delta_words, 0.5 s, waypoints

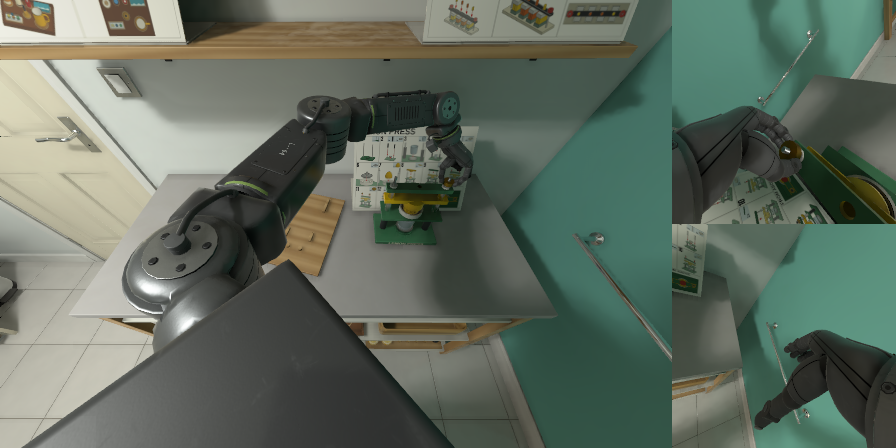R 500 256 66, 0 100 0, 74 0 67, 81, tips 13 -10 103, 18 89 104, 3 90 105, -11 90 102, -24 88 86. L 317 422 484, -2 100 1, -95 -2 31, 22, tips 15 -22 104, 20 -57 105, 6 -57 105, -9 -36 47, -18 -35 43. Base. Head 48 52. Camera 662, 0 79 61, 100 0 0

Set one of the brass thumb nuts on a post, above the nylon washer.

R away 1 tipaway 0 L right 1 near 1 ccw 40 tipright 1 open 6t499504500i500497500m500496500r500501500l500500500 B500500501
